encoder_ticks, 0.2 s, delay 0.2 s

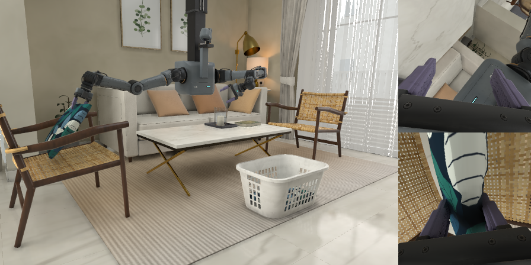R joints 1 69 78 39 -44 -81 -36, 134 -987 643, -3 -42 -91, 3 91 -42, 52. L joints 96 37 -97 106 -56 64 -37, 326 34 708, -73 -52 -44, -14 -52 85, 94. Torso joints 18. Base. Camera 1942 -1420 815, -79 59 -18, 60 80 1
2055,2839,2930,2489,1552,1131,1635,52,3144,2471,941,3254,1416,2779,1630,94,18,0,0,2048

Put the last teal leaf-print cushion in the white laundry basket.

2280,2963,2810,2403,1532,1007,1614,44,3144,2471,941,3253,1416,2779,1630,94,18,0,0,2048
